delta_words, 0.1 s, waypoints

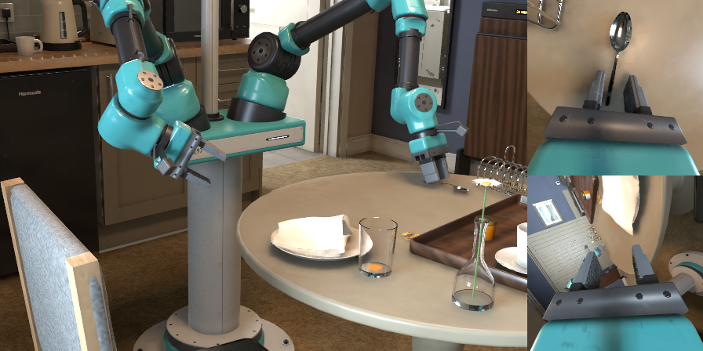R -92 393 1379, 86 50 14, -49 87 -9, 50. L 457 526 1816, 28 91 -31, -73 0 -68, 32. Camera 554, 1 28 96, 100 -2 0

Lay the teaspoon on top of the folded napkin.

R down 1 near 1 tipaway 0 L down 3
